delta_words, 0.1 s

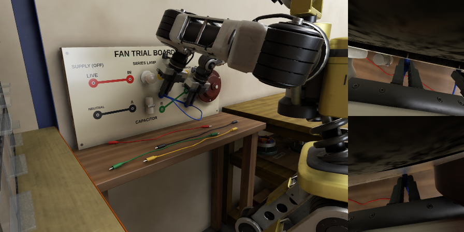R 65 231 1014, -36 90 24, 80 17 58, 11. L -49 165 932, -44 88 19, 78 27 57, 11. Base. Camera 329, -1 28 96, 100 3 0

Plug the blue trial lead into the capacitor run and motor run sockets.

R left 10 away 13 tipaway 0 close 10 L left 11 away 15 tipaway 1 close 11 B500500500
